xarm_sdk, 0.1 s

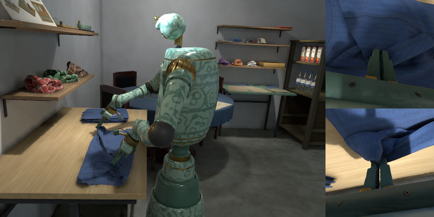R 506 -250 851, 58 5 -81, -6 100 2, 5. L 335 216 845, 58 0 -82, 1 -100 1, 4. Base. Camera 173 1282 1397, -5 -96 -26, -100 4 5
right.set_servo_cartesian([506.3, -250.3, 850.5, 178.7, 35.5, -177.4])
right.set_gripper_position(35)
left.set_servo_cartesian([335.0, 216.4, 844.6, 179.4, -35.2, 1.0])
left.set_gripper_position(33)
base.move(0.0, 0.0, 0.0)

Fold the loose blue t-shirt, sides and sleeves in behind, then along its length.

right.set_servo_cartesian([504.8, -250.6, 850.5, 178.7, 35.6, -177.4])
right.set_gripper_position(47)
left.set_servo_cartesian([330.2, 216.1, 844.6, 179.5, -35.2, 1.0])
left.set_gripper_position(50)
